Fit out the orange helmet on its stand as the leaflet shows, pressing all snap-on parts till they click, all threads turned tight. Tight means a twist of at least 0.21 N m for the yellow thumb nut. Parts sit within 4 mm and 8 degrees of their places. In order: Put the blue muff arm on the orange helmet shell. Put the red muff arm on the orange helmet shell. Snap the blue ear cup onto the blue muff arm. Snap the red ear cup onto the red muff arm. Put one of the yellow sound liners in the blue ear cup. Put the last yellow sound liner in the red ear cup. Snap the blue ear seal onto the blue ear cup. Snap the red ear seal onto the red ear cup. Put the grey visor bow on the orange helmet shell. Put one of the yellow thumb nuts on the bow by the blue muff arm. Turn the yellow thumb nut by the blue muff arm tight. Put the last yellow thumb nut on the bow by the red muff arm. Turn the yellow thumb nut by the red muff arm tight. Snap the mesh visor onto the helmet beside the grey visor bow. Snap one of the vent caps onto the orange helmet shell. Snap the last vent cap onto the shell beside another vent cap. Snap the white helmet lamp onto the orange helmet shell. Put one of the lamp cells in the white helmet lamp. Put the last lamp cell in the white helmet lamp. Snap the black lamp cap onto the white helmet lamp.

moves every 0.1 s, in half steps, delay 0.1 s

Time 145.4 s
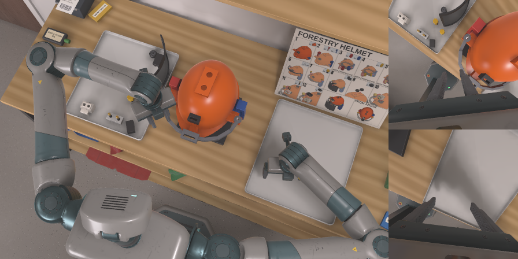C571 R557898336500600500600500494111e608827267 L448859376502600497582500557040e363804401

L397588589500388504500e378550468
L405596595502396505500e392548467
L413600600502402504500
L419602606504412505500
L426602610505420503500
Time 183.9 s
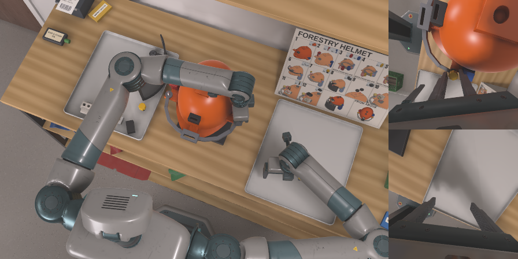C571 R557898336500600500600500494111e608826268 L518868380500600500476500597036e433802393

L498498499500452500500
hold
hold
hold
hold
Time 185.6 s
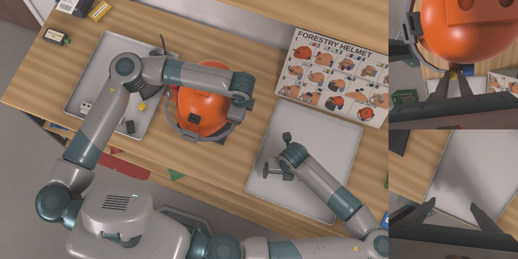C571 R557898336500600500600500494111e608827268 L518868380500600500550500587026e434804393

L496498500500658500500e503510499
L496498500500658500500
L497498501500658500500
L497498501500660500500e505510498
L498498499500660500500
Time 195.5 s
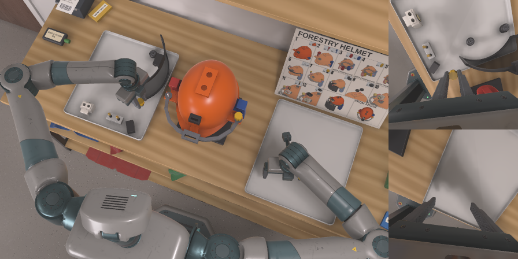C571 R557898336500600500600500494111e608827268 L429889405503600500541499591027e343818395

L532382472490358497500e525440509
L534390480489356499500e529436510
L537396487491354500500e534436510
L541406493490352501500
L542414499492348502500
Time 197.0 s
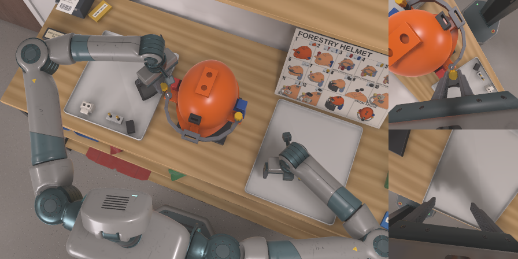C571 R557898336500600500600500494111e608826268 L455857404500600500434500425027e370791400

L501508498501486498500
hold
hold
hold
L499508497
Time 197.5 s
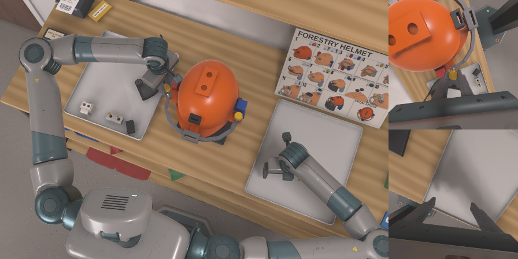C571 R557898336500600500600500494111e608826268 L456859404501600500442501419027e370792401

L500516496
L501518494
L500514496
L499506497500500500500
hold
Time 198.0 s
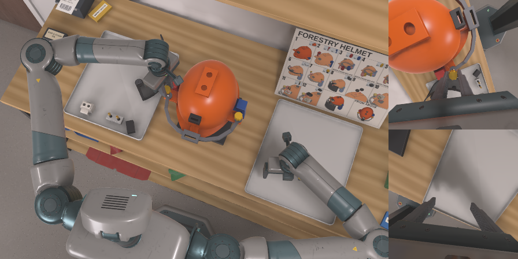C571 R557898336500600500600500494111e608826268 L457861404501600500442500419027e371793401

hold
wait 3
L498502499
L498506499499500502500
L497510501
L497512501
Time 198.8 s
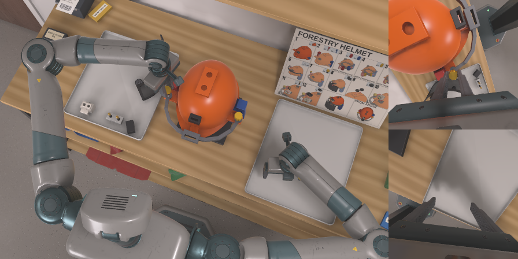C571 R557898336500600500600500494111e608826268 L457862404500600500442500419027e372794401

L497514498
L497514498
L497514498
L497514498
L497514498
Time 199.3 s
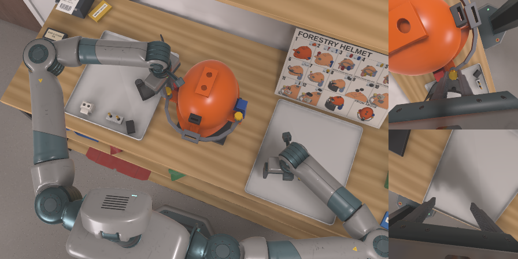C571 R557898336500600500600500494111e608826268 L457865404499600500442499419027e372796402

hold
hold
hold
hold
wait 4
L497498498500546500490
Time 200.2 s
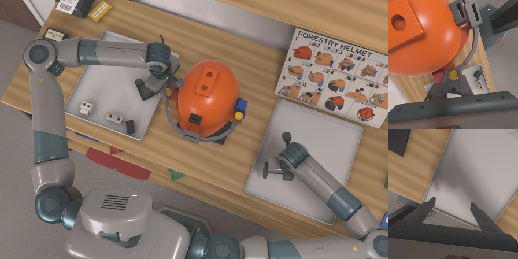C571 R557898336500600500600500494111e608826268 L457866404500600500442499419027e372796402

L497498498500594500500e503510502
L497498498500634500500
L497498498500650500500
L497498498500656500500
L497498498500658500500e501516503
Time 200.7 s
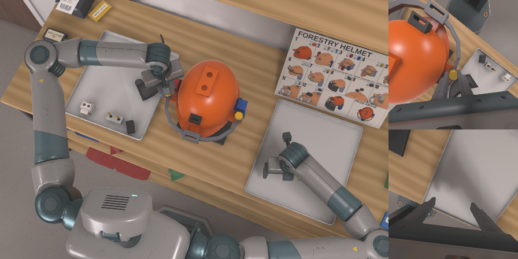C571 R557898336500600500600500494111e608827268 L457867404500600500401500483026e371799402

L497498498500658500500
L497498498500658500500
L497498498500658500500
L496498500500658500500e503514502
L496498500499658502500
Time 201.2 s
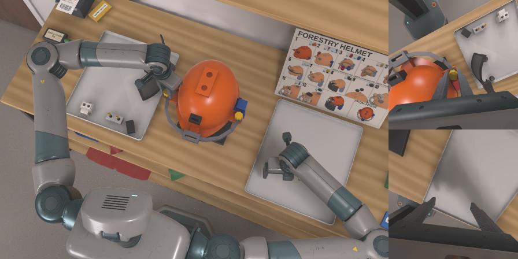C571 R557898336500600500600500494111e608827268 L457867404500600500437500578026e371802402

L497498498497658501500
L497498498497658501500
L495498497497660501500e503514502
L495498497499660502500
L495498497499660502500
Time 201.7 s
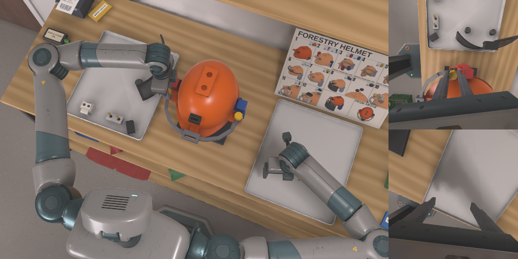C571 R557898336500600500600500494111e608827268 L457867404500600500538500593026e371805403

L497498498499658502500
L497498498499658502500e503512502
L497498498499658502500
L497498498499658502500
L497498498499658502500
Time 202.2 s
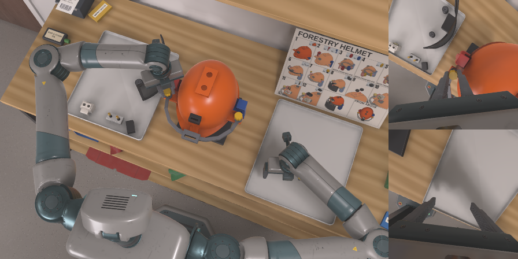C571 R557898336500600500600500494111e608827268 L457867404500600500599500512026e372808403

L497498498499660502500e506508501
L497498498499654502510
L497498498499616502500
L497498498500564500500
L498500499500488500500e501474498
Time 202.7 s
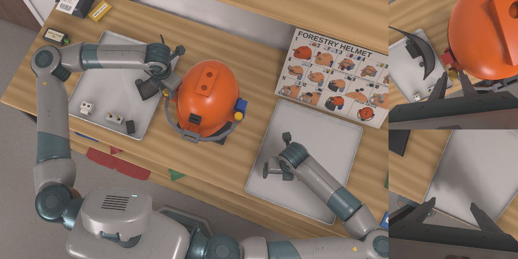C571 R557898336500600500600500494111e608827268 L456867404500600500572500431036e372809403

L498498499500422500500e499464497
L497498498500376500500
L497498498500354500500e499474497
L497498498502346501500
L498498499502344501500
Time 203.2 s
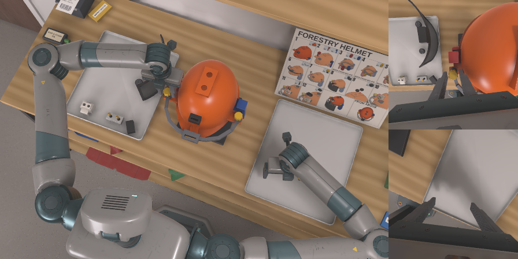C571 R557898336500600500600500494111e608827268 L456867404500600500600500495036e372803403

L498498499502342501500
L498498499500342500500e501486498
L497498498501340498500
L497498498501342498500
L497498498502342501500
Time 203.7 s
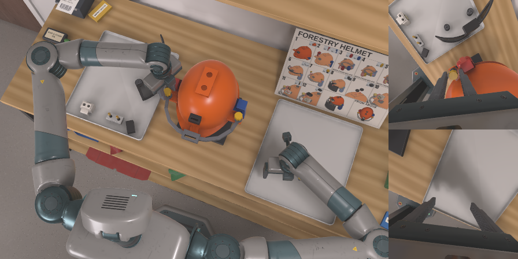C571 R557898336500600500600500494111e608827268 L456867404500600500553500585036e371800402

L498498499500344500500
L498500499500346500500
L498498499500346500500
L497498498500344500500
L497498498500342500500
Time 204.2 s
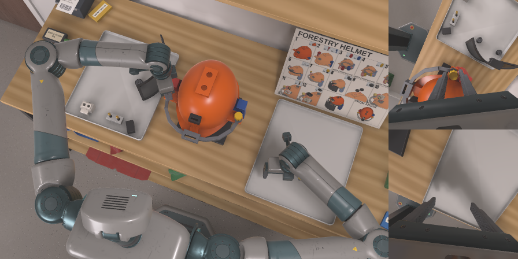C571 R557898336500600500600500494111e608827268 L457867404500600500454500589036e371799402

L497498498500342500500e504482498
L497498498502342501500
L498498499502342501500
L498498499500342500500
L498498499500340500500e502480497
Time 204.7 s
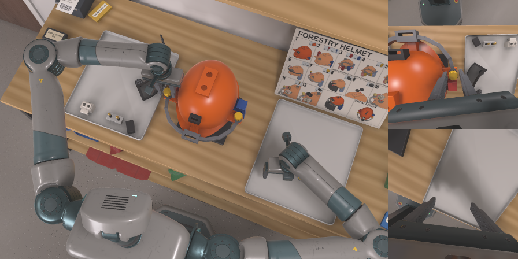C571 R557898336500600500600500494111e608826268 L457867404499600500400499503036e372795401

L497498498501340498500
L497498498501342498500e502464492
L497498498500376500500
L498498499500422500500
hold
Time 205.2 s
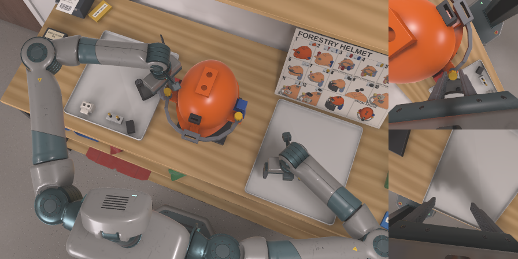C571 R557898336500600500600500494111e608827268 L456867404499600500437499422036e372790400

hold
hold
hold
L497498498500500500484
hold
hold
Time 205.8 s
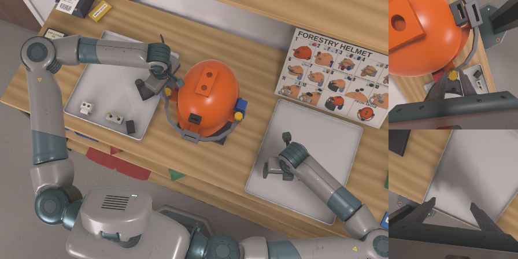C571 R557898336500600500600500494111e608827268 L457867404499600500442499418026e372790400

hold
hold
L497498498500534500492
L497498498500580500500e501510503
L497498498500622500500
L497498498500644500500
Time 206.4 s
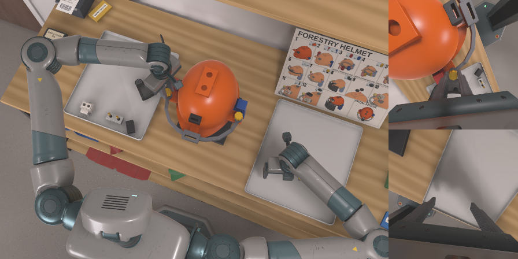C571 R557898336500600500600500494111e608827268 L457867404499600500425499433025e372791400

L497498498500654500500e502524505
L497498498498656499500
L497498498498658499500
L497498498498658499500e500524504
L497498498498658499500
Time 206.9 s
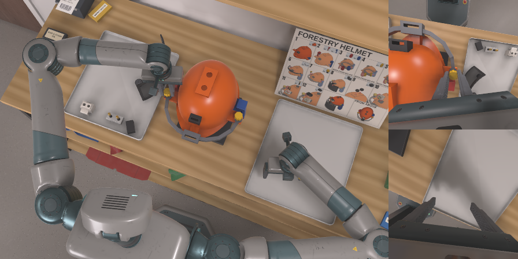C571 R557898336500600500600500494111e608827268 L457867404500600500404500529025e371795401

L497498498498658499500e502520504
L497498498500660500500
L497498498500660500500
L497498498500660500500e501516503
L497498498499658502500
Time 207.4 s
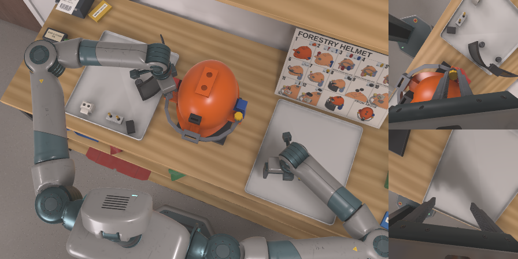C571 R557898336500600500600500494111e608827268 L457867404500600500479500598025e371799402

L497498498499658502500
L497498498497658501500
L497498498497658501500e501516503
L497498498497660501500
L497498498497660501500
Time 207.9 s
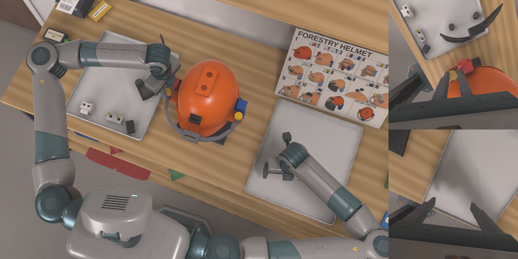C571 R557898336500600500600500494111e608827268 L457867404500600500575500566025e371802402

L497500498497660501500e505518503
L497500498497658501500
L497498498499658502500
L497498498500658500510e502510501
L497500498500630500500
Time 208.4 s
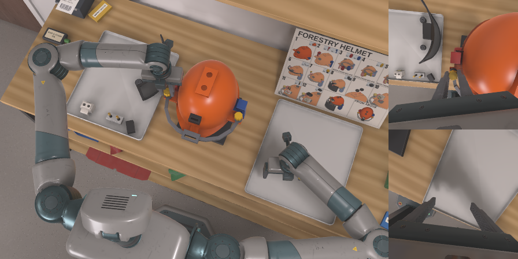C571 R557898336500600500600500494111e608826268 L457867404500600500594500466028e372805403

hold
L498498499500512500500
L498498499500440500500
L498498499500388500500
L497498498500358500500e503490499
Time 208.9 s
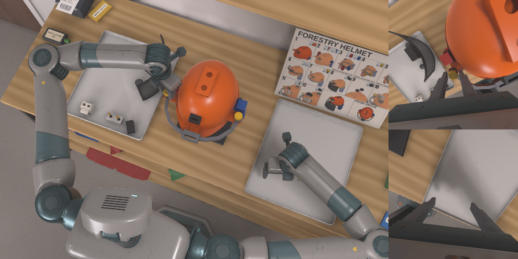C571 R557898336500600500600500494111e608827268 L456867404500600500582500443035e372805403

L497498498500346500500
L497498498500344500500
L497498498500342500500e501484498
L498498499500342500500
L498498499502342501500
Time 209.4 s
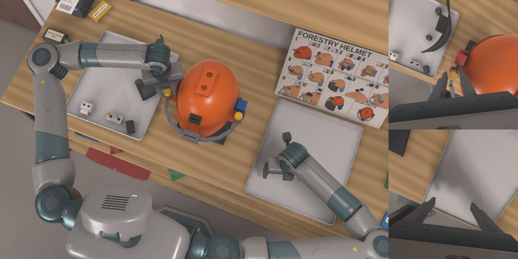C571 R557898336500600500600500494111e608827268 L456867404500600500592500540035e371802402

L498498499502342501500
L497498498502342501500e505484498
L497498498500340500500
L497498498500340500500e499480497
L497500498500340500500
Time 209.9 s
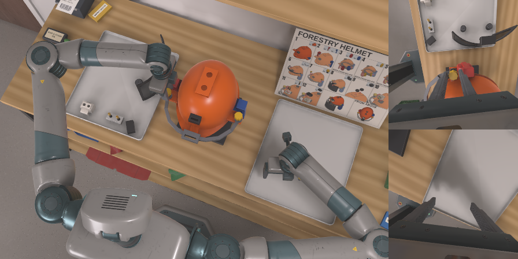C571 R557898336500600500600500494111e608827268 L456867404499600500510500600035e372799402

L498498499500342500500
L498498499502342501500e504482498
L498498499502342501500
L498498499503342499500
L497498498501342498500e500480496
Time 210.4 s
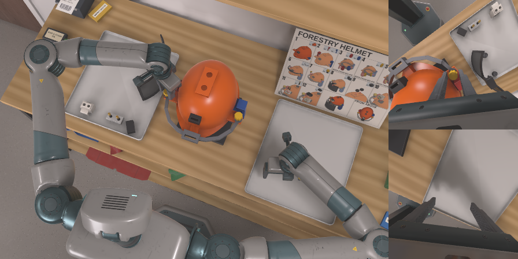C571 R557898336500600500600500494111e608827268 L457867404499600500418499557035e372796402

L497498498501342498500
L497498498501340498500
L497498498500340500500e505478496
L498498499500342500500
L498498499500368500500
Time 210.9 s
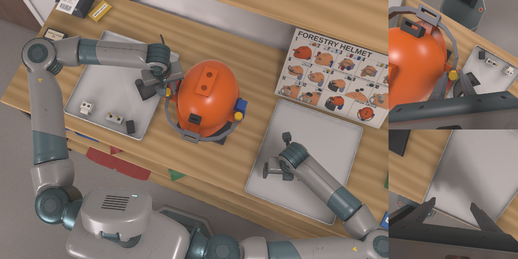C571 R557898336500600500600500494111e608827268 L456867404499600500411499455035e372791401

L498498499500412500500
L497498498
hold
hold
hold
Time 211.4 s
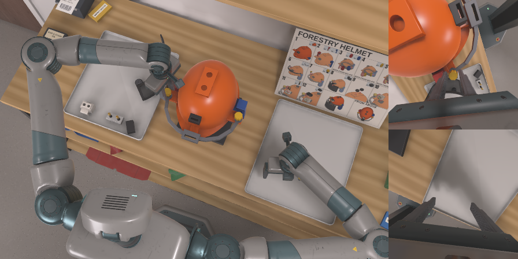C571 R557898336500600500600500494111e608827268 L456867404499600500442499418035e372790400

hold
L498498499501500498485
hold
hold
hold
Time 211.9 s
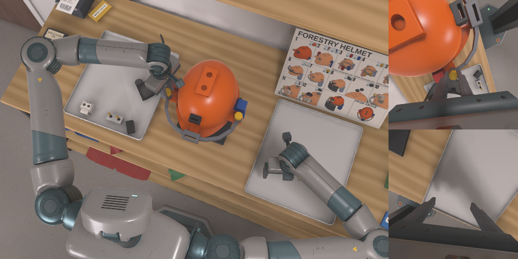C571 R557898336500600500600500494111e608827268 L457867404500600500442499418026e372790400

L497498498500526500492
L497498498500570500500e501510503
L497498498500614500500
L497498498500640500500
L497498498500652500500e502524505
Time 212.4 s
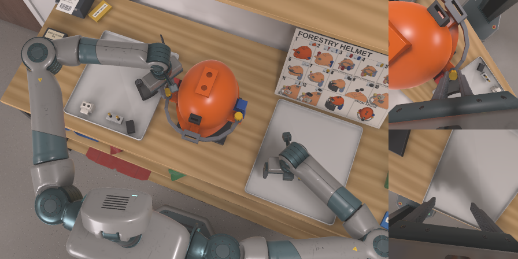C571 R557898336500600500600500494111e608827268 L457867404499600500411499454026e372792401

L497500498498656499500
L497498498498658499500e500520504
L497500498498658499500
L497500498498660499500
L497500498498660499500e502522504
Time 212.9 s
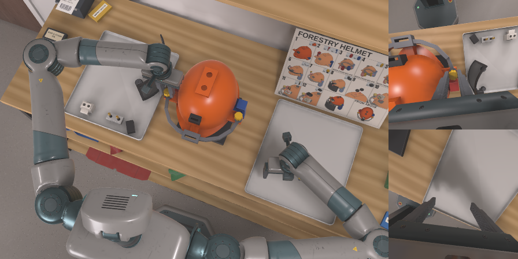C571 R557898336500600500600500494111e608826268 L457867404500600500416499554026e371796402

L497500498497660501500
L497500498497658501500
L497500498497658501500e502520504
L497500498497658501500
L497500498497658501500
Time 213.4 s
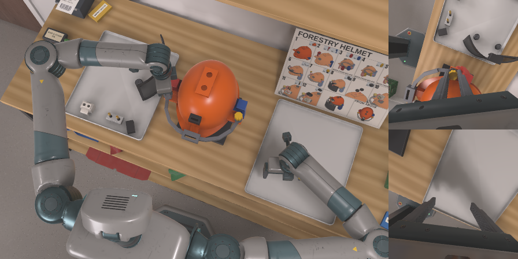C571 R557898336500600500600500494111e608827268 L457867404500600500506500600026e371800402

L497500498499658502500e505516503
L497500498499658502500
L497500498499660502500
L497500498499660502500
L497500498499660502500e503512502
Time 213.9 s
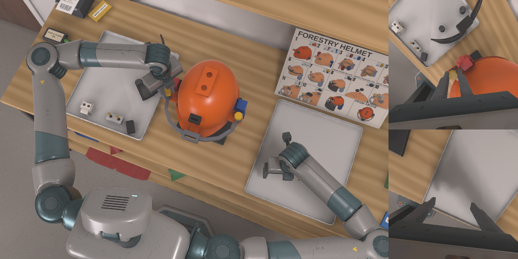C571 R557898336500600500600500494111e608827268 L457867404500600500590500543026e371803403

L497500498499658502500
L497500498499658502500
L497500498499658502500
L497500498499638502510
L497500498499594502500
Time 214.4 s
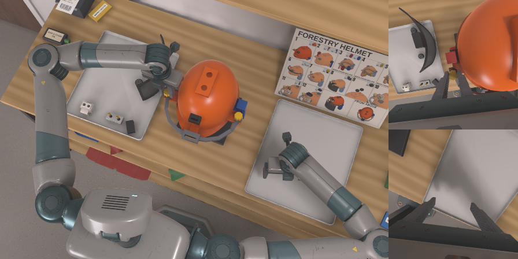C571 R557898336500600500600500494111e608827268 L457867404500600500582500443031e371806403

hold
hold
L498498499500484500500e504494500
L498498499500436500500
L498498499500390500500
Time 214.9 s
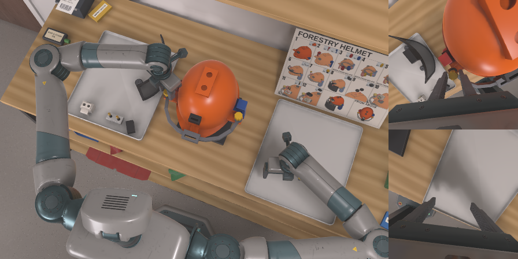C571 R557898336500600500600500494111e608826268 L457867404499600500575500434036e372806403

L497498498502360501500e503488499
L497498498503348499500
L497498498503344499500e499480497
L497498498501342498500
L498498499500342500500
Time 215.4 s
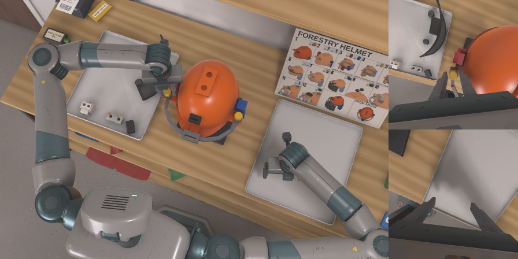C571 R557898336500600500600500494111e608827268 L456867404500600500597500526036e371803403

L498496499500342500500
L498498499500342500500e505484498
L498498499500342500500
L497498498502342501500
L497498498502342501500
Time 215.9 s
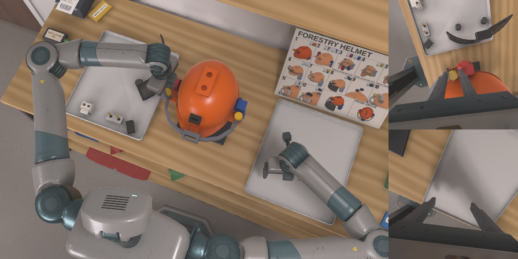C571 R557898336500600500600500494111e608827268 L457867404500600500524500597036e371800402

L497500498500340500500e504482498
L498498499500340500500
L498498499500340500500
L497498498500342500500
L497498498501342498500e502482497
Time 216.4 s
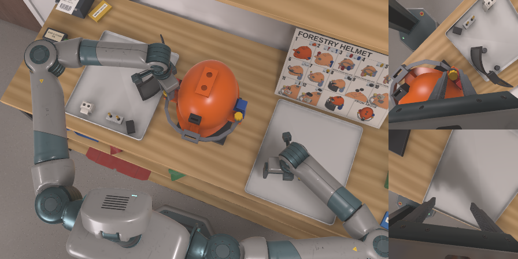C571 R557898336500600500600500494111e608827268 L457867404499600500427500568036e372797402

L497498498502342501500
L497498498502342501500
L498498499500342500500
L498500499501342498500e502482497
L498498499501340498500
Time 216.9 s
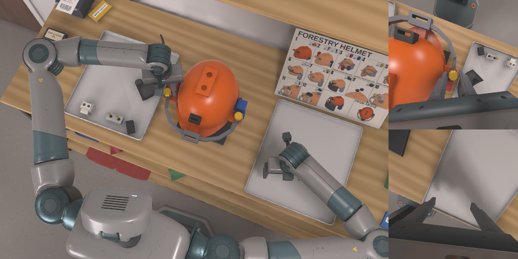C571 R557898336500600500600500494111e608827268 L457867404499600500405499469036e372793401

L497498498501358498500
L497498498500402500500
hold
hold
hold
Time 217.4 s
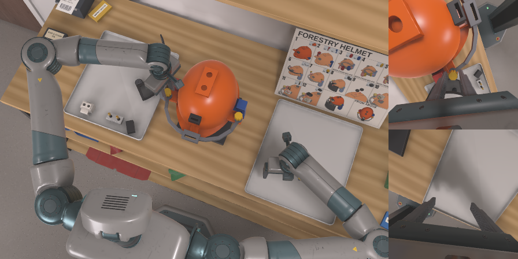C571 R557898336500600500600500494111e608827268 L456867404499600500442499419036e372791400

hold
hold
L498498499500500500485
hold
hold
